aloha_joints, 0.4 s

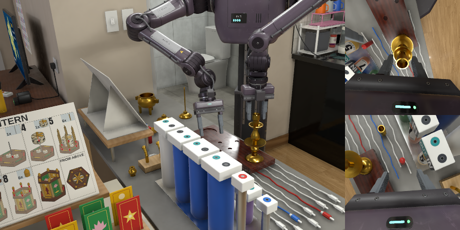R joints 71 43 -112 114 -36 -39 -68, 413 -85 153, 37 21 -91, 50 -87 0, 68. L joints 105 17 -131 115 -52 -1 -156, 369 76 217, 0 0 -100, -39 92 0, 44. Torso joints 877. Base. Camera 1552 199 733, -86 -33 -39, -34 94 -5
[1.829, 0.304, -2.281, 1.999, -0.901, -0.020, -2.716, 0.40, 1.233, 0.754, -1.958, 1.983, -0.628, -0.688, -1.185, 0.62, 0.877, 0.000, 0.000, 0.000]

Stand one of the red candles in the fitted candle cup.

[1.865, 0.321, -2.262, 2.027, -0.921, 0.006, -2.705, 0.40, 1.215, 0.706, -1.908, 1.947, -0.733, -0.707, -1.037, 0.40, 0.877, 0.000, 0.000, 0.000]
